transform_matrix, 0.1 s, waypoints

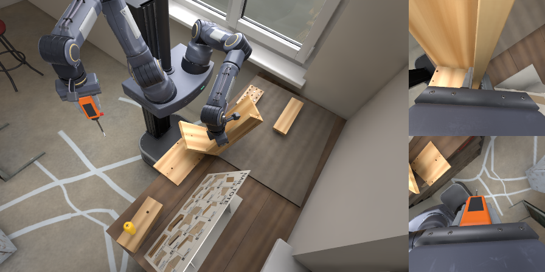R 98 -500 356, 0 0 -100, -51 -86 0, 42. L 469 -185 134, 19 27 -94, 82 -57 0, 16. Base. Camera 653 -681 970, -26 47 -84, 79 60 9
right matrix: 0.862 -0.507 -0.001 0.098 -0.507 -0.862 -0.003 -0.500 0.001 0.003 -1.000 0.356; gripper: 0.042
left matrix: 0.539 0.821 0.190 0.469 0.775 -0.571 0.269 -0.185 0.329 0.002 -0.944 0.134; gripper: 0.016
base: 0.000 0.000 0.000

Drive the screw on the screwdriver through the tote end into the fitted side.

right matrix: 0.867 -0.499 0.000 0.098 -0.499 -0.867 -0.004 -0.500 0.002 0.004 -1.000 0.357; gripper: 0.032
left matrix: 0.554 0.831 0.047 0.484 0.830 -0.556 0.037 -0.162 0.057 0.019 -0.998 0.128; gripper: 0.000
